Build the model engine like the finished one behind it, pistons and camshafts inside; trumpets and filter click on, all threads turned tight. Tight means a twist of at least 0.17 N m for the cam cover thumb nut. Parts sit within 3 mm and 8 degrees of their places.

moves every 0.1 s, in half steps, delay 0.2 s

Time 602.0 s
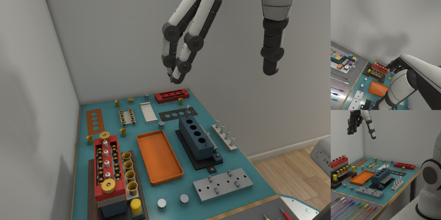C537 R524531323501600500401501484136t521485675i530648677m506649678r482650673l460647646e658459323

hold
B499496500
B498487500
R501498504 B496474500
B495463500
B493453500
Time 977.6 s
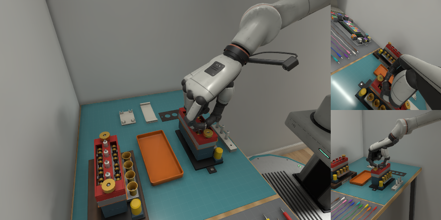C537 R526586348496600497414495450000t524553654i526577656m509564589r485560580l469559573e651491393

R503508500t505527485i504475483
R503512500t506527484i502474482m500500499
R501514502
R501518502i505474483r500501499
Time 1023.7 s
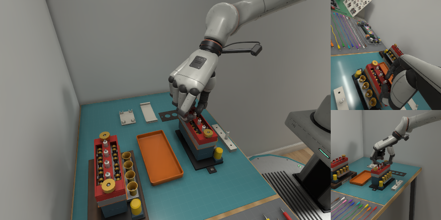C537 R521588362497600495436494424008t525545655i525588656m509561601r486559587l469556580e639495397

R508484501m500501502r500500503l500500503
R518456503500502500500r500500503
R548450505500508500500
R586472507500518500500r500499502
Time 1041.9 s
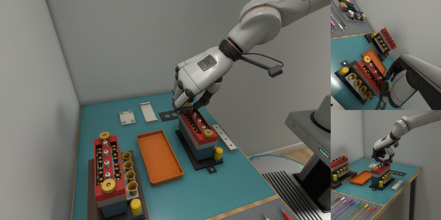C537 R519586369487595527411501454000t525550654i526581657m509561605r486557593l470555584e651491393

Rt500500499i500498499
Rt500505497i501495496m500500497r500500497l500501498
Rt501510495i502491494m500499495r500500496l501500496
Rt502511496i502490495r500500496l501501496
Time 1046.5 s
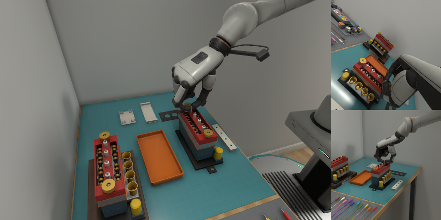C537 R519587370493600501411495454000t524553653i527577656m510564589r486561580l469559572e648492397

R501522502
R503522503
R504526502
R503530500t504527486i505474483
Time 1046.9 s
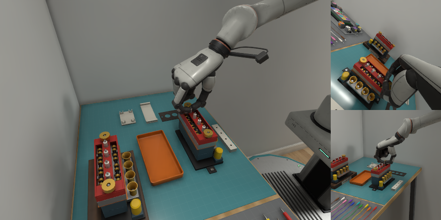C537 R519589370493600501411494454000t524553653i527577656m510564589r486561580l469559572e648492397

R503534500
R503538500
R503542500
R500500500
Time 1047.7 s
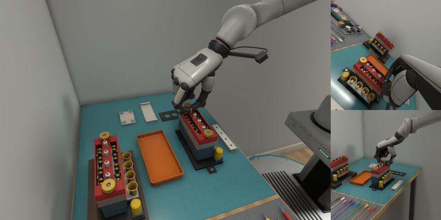C537 R519589370494600501411495454000t524553654i527577656m510564589r486561580l469559572e648492396

hold
R501498502
hold
hold
hold
R501498502
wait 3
Rt504521489i504480488
R501502502t501507497i501493497
R504504502t500499500i501500500r501500500l499500500
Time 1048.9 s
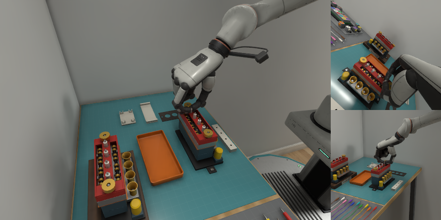C537 R519588370494600501411495454000t524553654i527576656m510564589r486561580l469559572e648492397

Rt500499500i500501500
Rt500498500i500501500
R501504502t500498500i500502500
Rt500495500i499507500m500499503r499499502l501500502
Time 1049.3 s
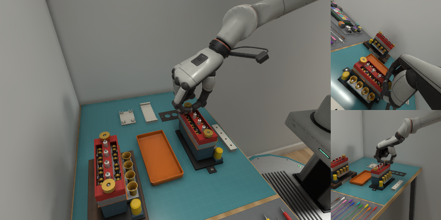C537 R519589370493600501411495454000t524551654i527578656m510564589r487561580l468559572e648492397

Rt500487502i498515500m500499508r499498506l502498504
Rt499480500i496522500m500497510r499498504l502497508
Rt498474506i497518502m499499510r500498509l501499504
Rt497478506i498509502m499500508l501497504
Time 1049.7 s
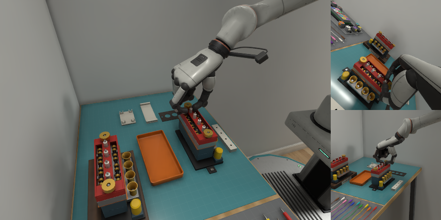C537 R519589370493600501411495454016t524541654i525594656m510562597r486559584l469557577e648492397

Rt496485505r500499507l501498504
Rt496489504i500499501r500500503
Rt501504500m500500501r500500502
R503492500t503511497l500501502
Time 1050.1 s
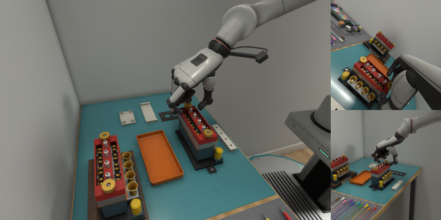C537 R519589370494600501411495454043t520519659i523603658m509562604r486558593l470554582e647492396

R504468502t503511497
R505440506
R512418527500500497500
R518410544499500493500t501500500
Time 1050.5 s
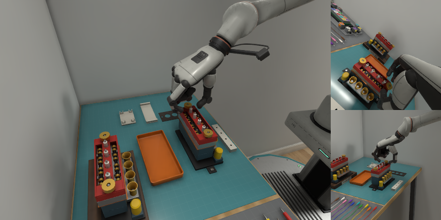C537 R519583371493600501411495454030t523530657i523602658m509562605r486558594l469555584e650491397

R521412558499500493500t500500499
R524422561499500493500
R523436556499500493500
R521450550499500493500
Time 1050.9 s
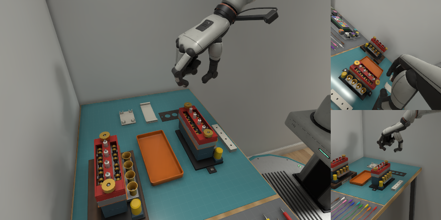C537 R524565382497600500411498454030t523531656i523602658m509562605r486558594l469555584e656490399

R517470543501500494500
R514490533
R508500516
hold
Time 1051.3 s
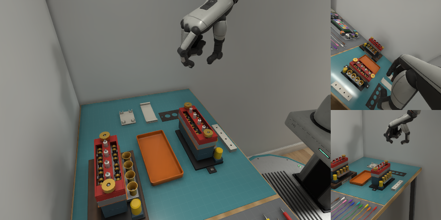C537 R527557391500600500411500454030t523531656i523602658m509562605r486558594l469555584e657490400

R501500502
hold
hold
hold
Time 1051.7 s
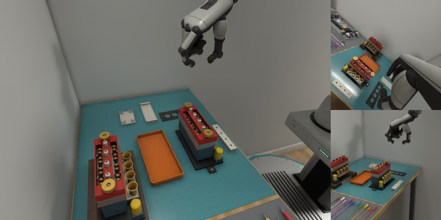C537 R528558391501600500411501454030t523531656i523602658m509562605r486558594l469555584e657490400

hold
hold
hold
hold
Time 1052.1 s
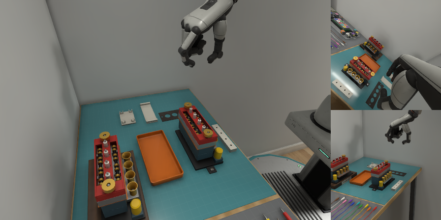C537 R528558391501600500411501454030t523531656i523602658m509562605r486558594l469555584e657490400

hold
hold
hold
hold
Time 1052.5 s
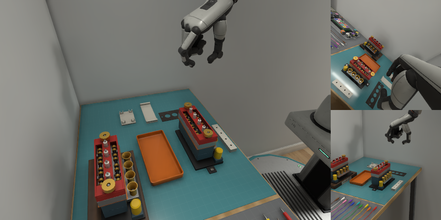C537 R528558391501600500411501454030t523531656i523602658m509562605r486558594l469555584e657490400

done
